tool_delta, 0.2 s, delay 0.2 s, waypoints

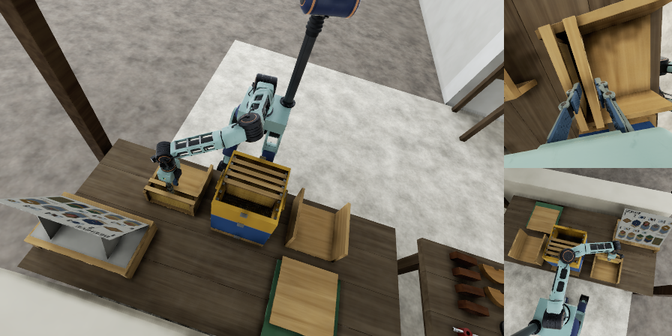R -223 1102 575, 0 100 0, 28 0 96, 33. Base. Camera 1228, 12 83 54, 99 -15 0

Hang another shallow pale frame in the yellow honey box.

R500500502501500500500 B500500500
